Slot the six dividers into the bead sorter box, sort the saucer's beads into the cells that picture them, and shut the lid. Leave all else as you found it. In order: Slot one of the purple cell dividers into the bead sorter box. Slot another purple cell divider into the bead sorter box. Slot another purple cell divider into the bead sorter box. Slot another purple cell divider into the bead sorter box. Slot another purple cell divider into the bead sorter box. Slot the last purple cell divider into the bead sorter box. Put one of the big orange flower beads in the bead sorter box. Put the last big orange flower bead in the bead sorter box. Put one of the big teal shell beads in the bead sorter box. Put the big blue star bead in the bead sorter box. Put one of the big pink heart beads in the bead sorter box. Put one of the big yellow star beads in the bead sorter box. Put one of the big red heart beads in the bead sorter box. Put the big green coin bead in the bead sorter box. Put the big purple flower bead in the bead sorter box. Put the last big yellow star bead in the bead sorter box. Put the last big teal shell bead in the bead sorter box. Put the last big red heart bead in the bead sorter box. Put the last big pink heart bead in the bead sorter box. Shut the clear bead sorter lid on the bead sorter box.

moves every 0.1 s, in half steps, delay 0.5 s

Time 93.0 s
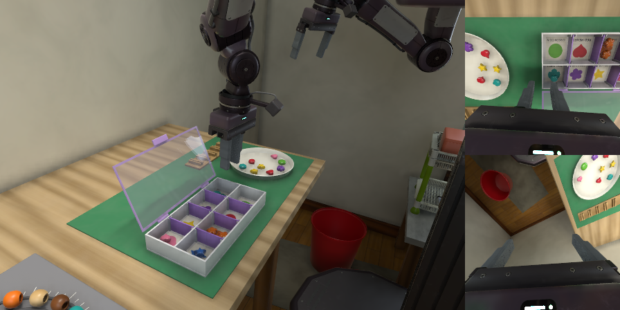C526 R556532490482596519422498438110e647527487 L503582406496600502444499417030e511470345

L533522544
L519512524
hold
hold
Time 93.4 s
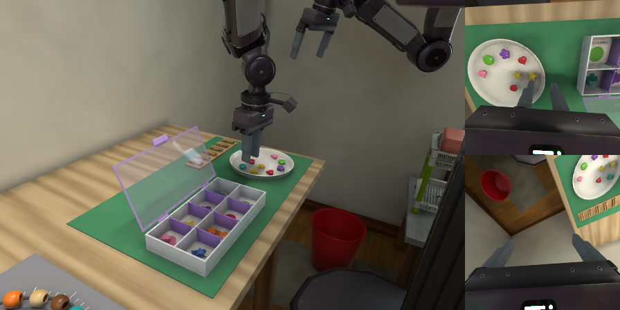C526 R556532490482596519422498438110e647527487 L516587425498600500441499419030e507481364

hold
L504518502
L505534503
L505534503500502500500
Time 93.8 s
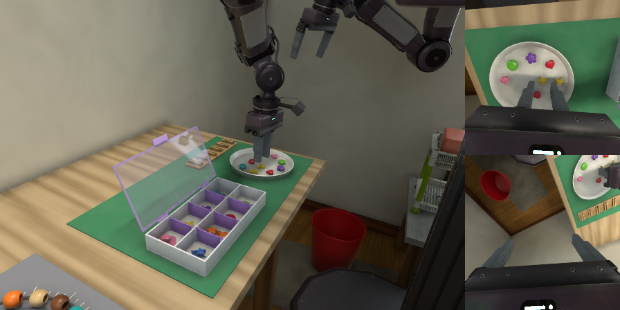C526 R556532490482596519422498438110e647527487 L523592436500600500439500420030e507487375

L504524502
L503512499500500500500
hold
hold
